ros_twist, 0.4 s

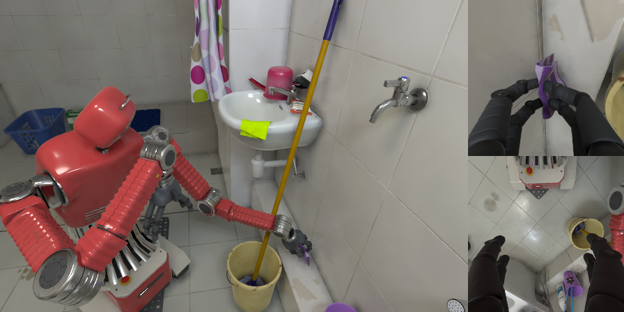R 471 19 690, 0 0 -100, 0 100 0, 126, tips 18 -74 147, 18 74 147, -18 74 147, -18 -74 147. L 774 464 330, 27 49 -83, -63 -57 -54, 3, tips 16 2 145, 18 -17 146, -18 -8 147, -18 10 145. Camera 980 -339 1284, -50 69 -52, 81 59 0

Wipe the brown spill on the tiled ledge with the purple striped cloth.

right_twist: {linear: {x: 0.000, y: 0.000, z: 0.000}, angular: {x: 0.00, y: 0.00, z: 0.00}}
right_gripper: {position: 0.126}
right_thumb: {thumb_x: 0.000, thumb_y: 0.000, thumb_z: 0.000}
right_index: {index_x: 0.000, index_y: 0.000, index_z: 0.000}
right_middle: {middle_x: 0.000, middle_y: 0.000, middle_z: 0.000}
right_ring: {ring_x: 0.000, ring_y: 0.000, ring_z: 0.000}
left_twist: {linear: {x: 0.000, y: 0.000, z: 0.000}, angular: {x: -0.02, y: -0.01, z: 0.01}}
left_gripper: {position: 0.000}
left_thumb: {thumb_x: 0.000, thumb_y: 0.000, thumb_z: 0.000}
left_index: {index_x: 0.000, index_y: 0.000, index_z: 0.000}
left_middle: {middle_x: 0.000, middle_y: 0.000, middle_z: 0.000}
left_ring: {ring_x: 0.000, ring_y: 0.000, ring_z: 0.000}
